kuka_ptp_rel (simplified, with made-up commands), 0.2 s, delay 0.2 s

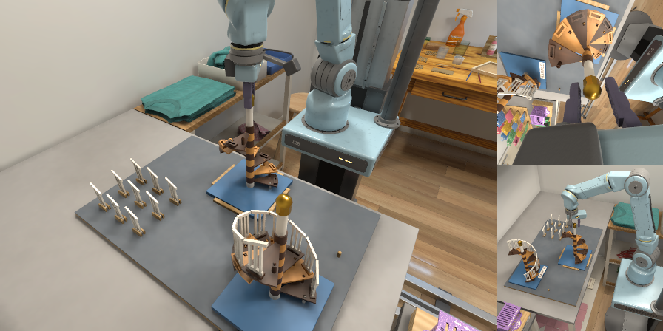R joints 19 13 16 106 -24 73 43, 487 -35 288, 0 1 -100, -90 -43 0, 32. Torso joints 503. Base. Camera 939 286 566, -63 -45 -64, -57 82 -1

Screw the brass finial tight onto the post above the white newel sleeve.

PTP_REL {A1 2.16, A2 -0.55, A3 2.76, A4 1.01, A5 -0.38, A6 -0.19, A7 -21.16}
